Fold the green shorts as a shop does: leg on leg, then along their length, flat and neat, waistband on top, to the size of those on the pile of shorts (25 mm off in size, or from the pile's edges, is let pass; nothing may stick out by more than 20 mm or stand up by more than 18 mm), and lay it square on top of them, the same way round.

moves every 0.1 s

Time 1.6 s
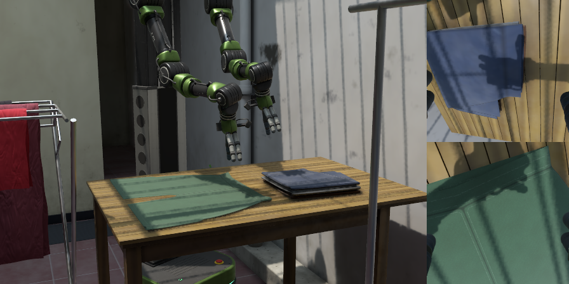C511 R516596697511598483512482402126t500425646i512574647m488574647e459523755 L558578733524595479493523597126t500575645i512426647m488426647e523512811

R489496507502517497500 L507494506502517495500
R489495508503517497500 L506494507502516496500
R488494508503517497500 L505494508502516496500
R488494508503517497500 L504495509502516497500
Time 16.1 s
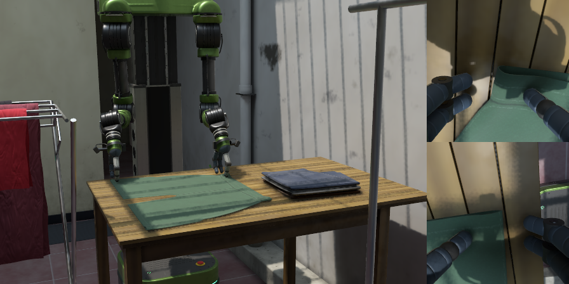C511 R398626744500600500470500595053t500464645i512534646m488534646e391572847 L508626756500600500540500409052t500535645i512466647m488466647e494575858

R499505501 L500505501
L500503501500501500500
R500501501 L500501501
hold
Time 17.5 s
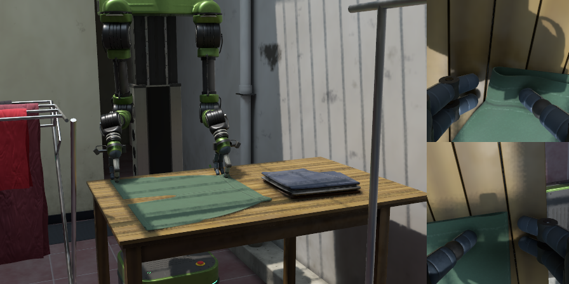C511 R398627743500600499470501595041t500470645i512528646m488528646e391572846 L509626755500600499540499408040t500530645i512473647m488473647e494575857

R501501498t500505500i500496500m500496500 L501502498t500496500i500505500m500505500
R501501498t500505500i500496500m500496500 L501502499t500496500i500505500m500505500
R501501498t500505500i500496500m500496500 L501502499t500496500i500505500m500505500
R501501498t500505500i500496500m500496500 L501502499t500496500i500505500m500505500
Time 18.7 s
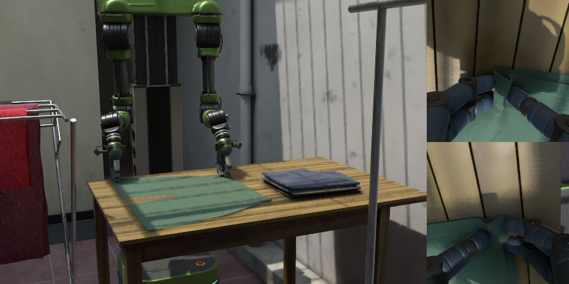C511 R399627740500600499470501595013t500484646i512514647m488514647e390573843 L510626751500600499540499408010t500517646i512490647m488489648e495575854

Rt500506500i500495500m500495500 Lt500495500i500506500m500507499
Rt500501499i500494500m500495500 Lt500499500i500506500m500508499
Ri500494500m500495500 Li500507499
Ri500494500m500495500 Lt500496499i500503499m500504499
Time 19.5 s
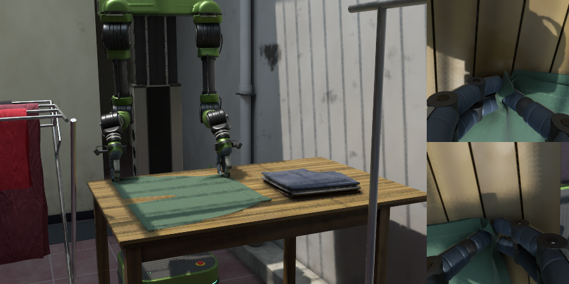C511 R399627740500600499470501595003t500484646i512504647m488504647e390573843 L510627751500600499540500408000t500512645i512497646m488496646e495575854

Rt500516493i500488494m500489494 Lt500475486i500520489
Rt500525487i500482489m500482490
Rt500527485i500480488m500480488
Rt500526486m500481489
Rt500525487i500482490
Rm500482490
hold
R499495501 L500498502
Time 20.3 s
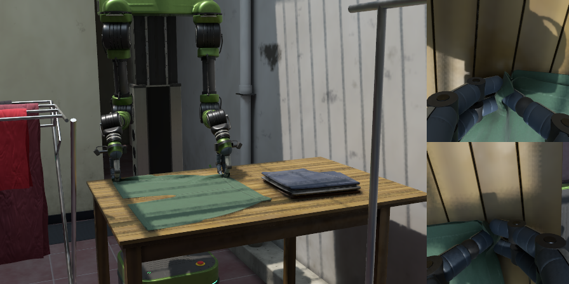C511 R399627740500600499470501595000t500487644i512500645m488501645e390573843 L510627751500600500540500408000t500512644i512497646m488496646e495575854

R499484501 L500491502
R500474500500499500500 L501485501
R500469498500498500500 L501481499500499500500
R501469497 L501480499
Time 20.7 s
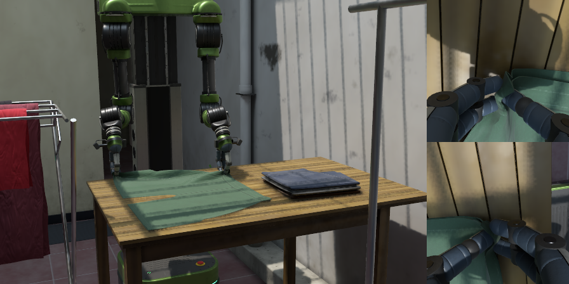C511 R399619739500600499468501595000t500488644i512500645m488501645e390573842 L510622751500600500540500408000t500512644i512497646m488496646e495575853

R501469495500498500500 L501481498
R502469494500498500500 L502481497500499500500
R503469493500498500500 L503482496
R504470492500498500500 L503481495
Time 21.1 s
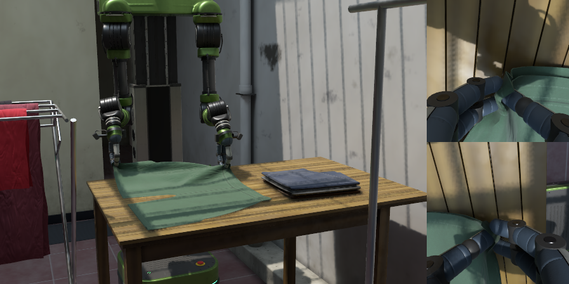C511 R400609737500600499466501594000t500488644i512500645m488501645e391574838 L511616750500600500541500409000t500512644i512497646m488496646e495575851

R504470490500498500500 L503482495500499500500
R505471489 L503482494
R505471487500498500500 L503483493
R505477489 L503486494
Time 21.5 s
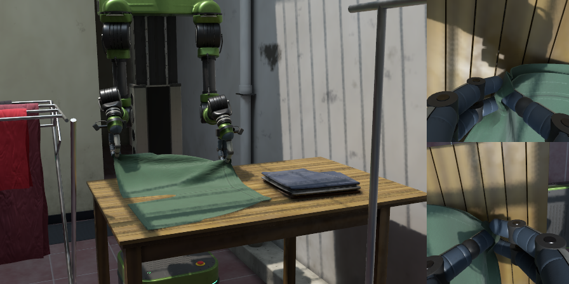C511 R402599733500600500464500593000t500488644i512500645m488501645e391575831 L512610747500600500542500409000t500512644i512497646m488496646e496574848

R503486494 L502491497
hold
hold
hold
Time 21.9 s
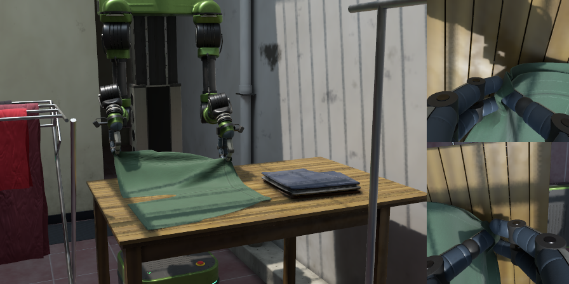C511 R402597731500600500464500593000t500488644i512500645m488501645e391575827 L512609747500600500542500409000t500512644i512497646m488496646e496574846

L500500501
hold
hold
R499499500
hold
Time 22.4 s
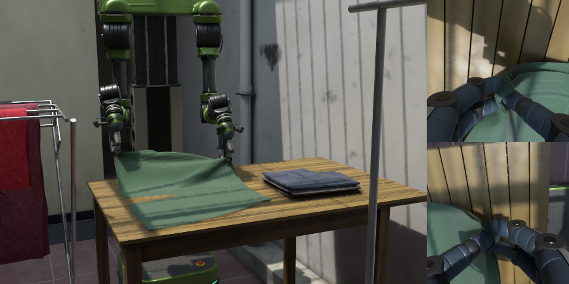C511 R402597731500600500464500593000t500488644i512500645m488501645e391575827 L512609747500600500542500409000t500512644i512497646m488496646e496574846

hold
hold
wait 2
R502490495500499500500 L502493498500499500500
R505480489500498500500 L503488494
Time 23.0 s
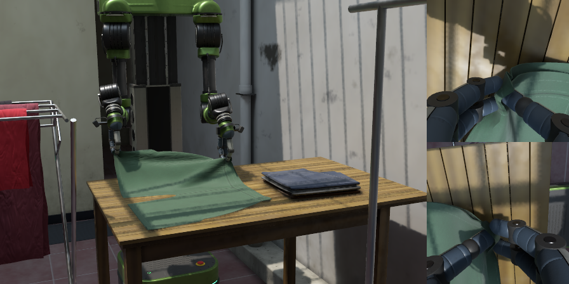C511 R402595730500600500463500593000t500488644i512500645m488501645e391575826 L512608746500600500542500409000t500512644i512497646m488496646e496574846

R507473482 L505483490
R508472480500498500500 L505484489500499500500
R509473479500498500500 L506483487
R509473479500498500500 L506484488
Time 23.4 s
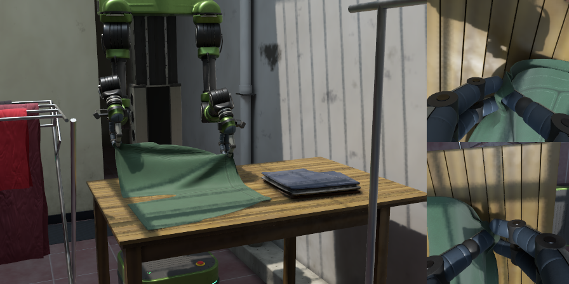C511 R405587724500600500461500592000t500488644i512500645m488501645e392575815 L513603743500600500543500410000t500512644i512497646m488496646e497572841

R510474477500498500500 L506484487500499500500
R510475476500498500500 L506485487
R511477474500498500500 L506485485
R511478473500498500500 L507487485500499500500
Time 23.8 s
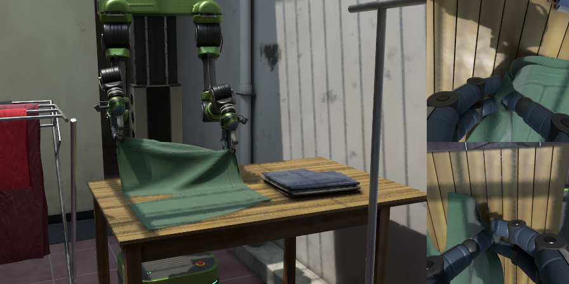C511 R408579716500600500459500591000t500488644i512500645m488501645e393573802 L515598738500600500544500410000t500512644i512497646m488497646e498571834

R511479473500498500500 L507487484
R512479472499497500500 L507488484
R512481471 L507488483499499499500
R513482470499498500500 L508488482
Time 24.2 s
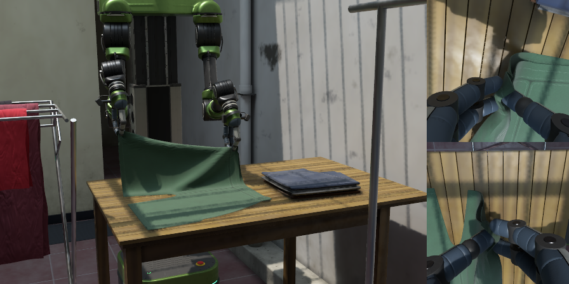C511 R413572704500600500456500590000t500488644i512500645m488501645e395569790 L518594731500600500545500411000t500512644i512496646m488497646e499568828

R513484469500498500500 L508490482
R513485469500498500500 L509490482500499500500
R514486468500498500500 L508492482
R514487468499498500500 L509492481
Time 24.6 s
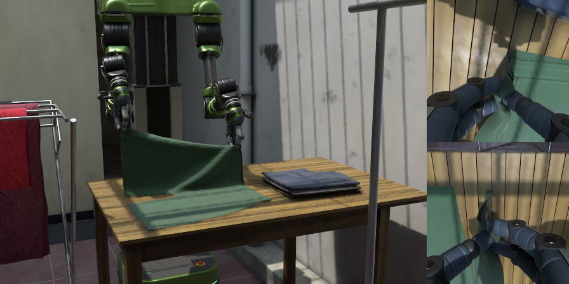C511 R417567693500600501454500589000t500488644i512500645m488501645e398564778 L521591724500600500546500411000t500512644i512496646m488497646e500565821

R514489467499498500500 L509493481500499500500
R514490467499497500500 L509494481
R514492466 L508495481499499500500
R514493468499498500500 L508495481499499500500
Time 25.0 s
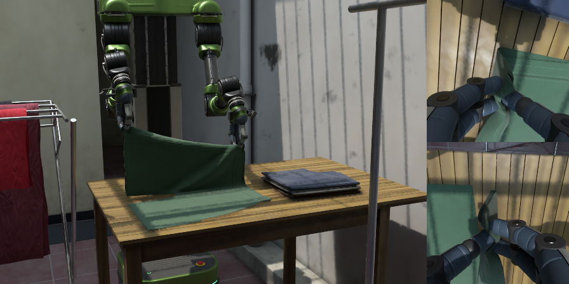C511 R422564681500600500451500587000t500488644i512500645m488501645e401557769 L524589717500600500546500411000t500512644i512496646m488497646e502561814

R510495478 L506497487
R505497489
hold
hold
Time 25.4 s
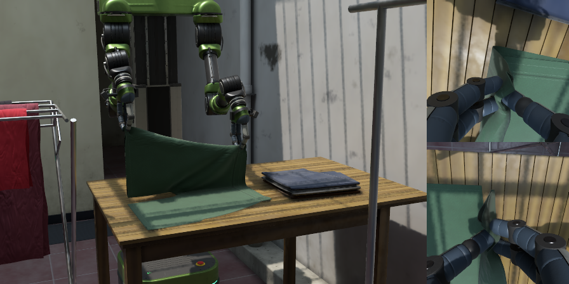C511 R424564676500600500451500587000t500488644i512500645m488501645e402554764 L525589714500600500547500412000t500512644i512496646m488497646e503559811

hold
hold
hold
hold
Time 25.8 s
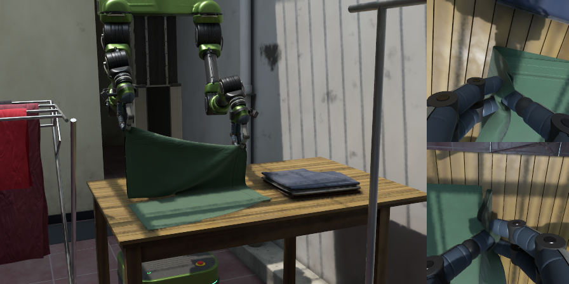C511 R423564677500600500451500587000t500488644i512500645m488501645e402554764 L525589714500600500547500412000t500512644i512496646m488497646e503559811

L501499500
hold
hold
hold
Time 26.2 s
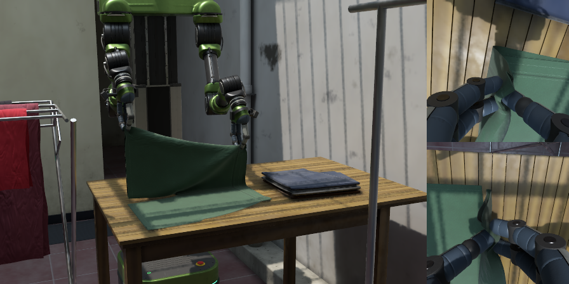C511 R423564677500600500451500587000t500488644i512500645m488501645e402554764 L525589714500600500547500412000t500512644i512496646m488497646e503559811

hold
hold
hold
hold
hold
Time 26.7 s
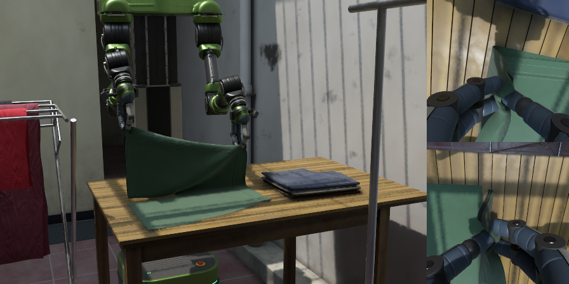C511 R423564677500600500451500587000t500488644i512500645m488501645e402554764 L525589714500600500547500412000t500512644i512496646m488497646e503559811

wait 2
L500499502
R500498502
R500498503 L499499503 B501500500
R499499504 L499499504 B503500500
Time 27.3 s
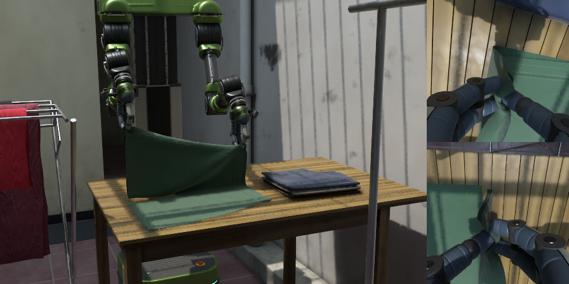C511 R423564677500600500451500587000t500488644i512500645m488501645e402554764 L525589714500600500547500412000t500512644i512496646m488497646e503559811

R498499505 L498499505 B504500500
R498499506 L498499506 B505500500
R497499508 L498499507 B506500500
R496499510 L497499510 B508500500
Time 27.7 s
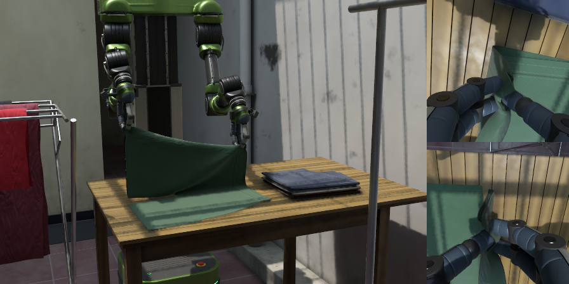C511 R423564676500600499451500587000t500488644i512500645m488501645e402555764 L525589714500600500547500412000t500512644i512496646m488497646e503560811

R496499511 L496500511 B509501500
R496499511 L495500512 B510501500
R496499512 L496499512 B510501500
R495498514 L495499514 B511500500
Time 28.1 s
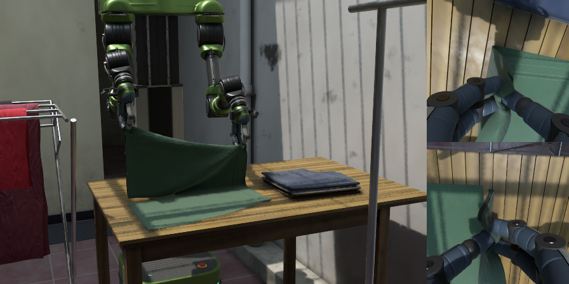C511 R424564676500600499451500587000t500488644i512500645m488501645e403557762 L525589714500600500547500412000t500512644i512496646m488497646e504562810

R493499515 L494499515 B512500500
R493499516 L493499516 B514500500
R492499516 L493499516 B514501500
R493499517 L494500517 B515501500
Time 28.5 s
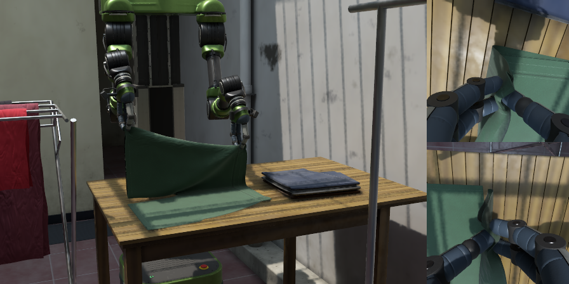C511 R424564676500600499451501587000t500488644i512500645m488501645e404559761 L525589713500600500547500412000t500512644i512496646m488497646e505564809

R493499518 L494499518 B515501501
R493499520 L493499520 B516500501
R492499520 L492499519 B517500500
R491499520 L491499520 B517500500
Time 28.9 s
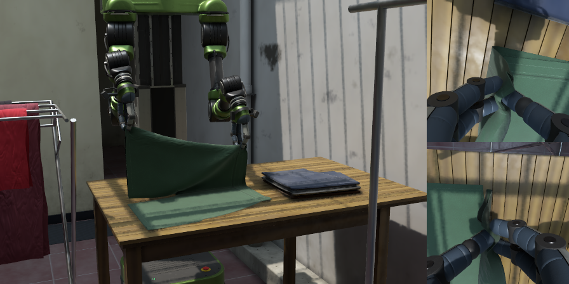C511 R424564676500600499451501587000t500488644i512500645m488501645e405562759 L525589714500600500547500412000t500512644i512496646m488497646e506567808

R491499520 L491499519 B517501500
R491499520 L492500521 B517501500
R491498521 L492499521 B518501500
R491499521 L492500522 B518501500
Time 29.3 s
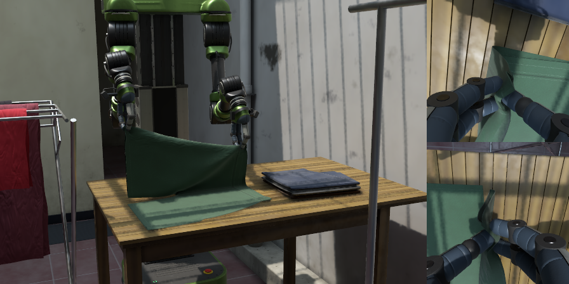C511 R424563676500600499451501587000t500488644i512500645m488501645e407564757 L525589714500600500547500412000t500512644i512496646m488497646e508569807

R492499521 L491499521 B518501500
R492500521 L491500521 B518500500
R491499521 L491499521 B518500500
R491499521 L491499520 B518500500
